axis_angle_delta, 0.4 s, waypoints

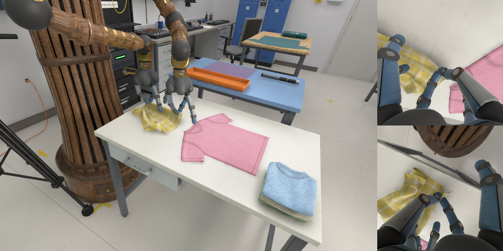R 344 215 744, 0 0 -100, -4 100 0, 0, tips 0 -7 180, 116 0 177, -1 11 180, -116 0 177. L 532 282 754, 0 0 -100, -4 100 0, 0, tips 0 6 179, 116 0 177, 0 -10 180, -116 0 177. Base. Camera 1191 -205 1231, -63 53 -57, 61 79 6

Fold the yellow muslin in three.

right position: 0.6 -1.7 3.2; rotation: -0.90 0.44 -0.08 0.2; gripper: 0.1; thumb: 0.0 3.0 -2.0; index: -0.1 0.0 0.0; middle: 0.0 -4.0 -3.0; ring: 0.0 0.0 0.0
left position: 0.5 -1.1 1.9; thumb: 0.0 -2.6 -1.8; index: 0.0 0.0 0.0; middle: 0.0 3.9 -3.1; ring: 0.0 0.0 0.0
base: 0.0 0.0 0.0
